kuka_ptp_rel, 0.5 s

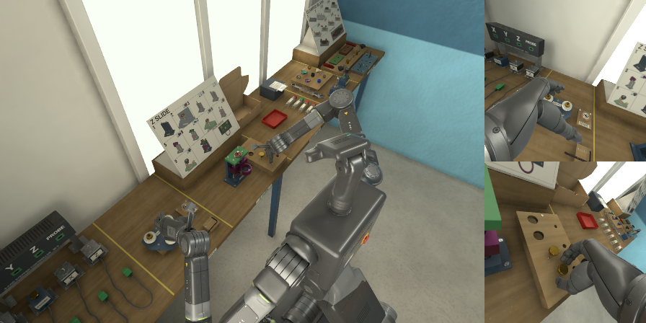R joints 113 44 -126 118 -121 82 -58, 465 -257 51, 0 0 -100, 72 -70 0, 34, tips 15 22 124, 24 71 125, 6 72 125, -10 40 66, -21 39 60. L joints 11 61 13 137 52 -76 94, 440 303 214, 49 -59 -64, -77 -64 0, 96, tips 15 12 123, 21 -106 124, 4 -106 125, -13 -107 122, -28 -104 102. Torso joints 283. Base. Camera -135 555 1145, 47 -48 -74, -73 -68 -2

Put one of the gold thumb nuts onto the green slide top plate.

R: GRIP(20.2)
R: SET_thumb({thumb_x 0.1, thumb_y 3.0, thumb_z 0.1})
R: SET_index({index_x 0.0, index_y -4.9, index_z 0.0})
R: SET_middle({middle_x 0.0, middle_y -4.9, middle_z 0.0})
L: PTP_REL {A1 -0.02, A2 0.00, A3 0.05, A4 0.01, A5 0.02, A6 -0.01, A7 -0.01}
